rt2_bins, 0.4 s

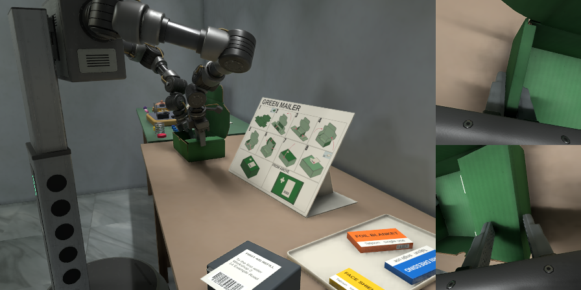R 425 -144 868, 26 31 -91, -15 -92 -36, 40. L 520 76 803, 38 -8 -92, -22 -98 0, 9. Base. Camera -248 -1273 1200, 54 80 -26, 83 -56 -2

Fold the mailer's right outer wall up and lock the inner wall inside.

0 139 129 115 77 127 117 162 128 128 128 128 128 128 234 128 128 128
